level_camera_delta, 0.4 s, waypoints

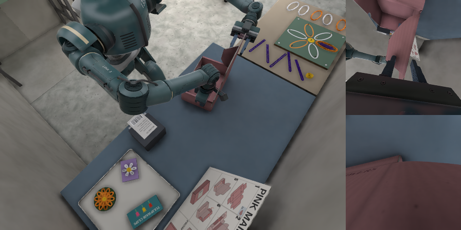R 116 735 422, 0 100 0, -47 0 -88, 9. L 259 588 602, -46 27 -85, 88 3 -47, 40. Base. Camera 782, -3 90 44, 100 4 0

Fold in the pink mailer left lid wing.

R500501500500500500499 L495501477500500500475 B500500500
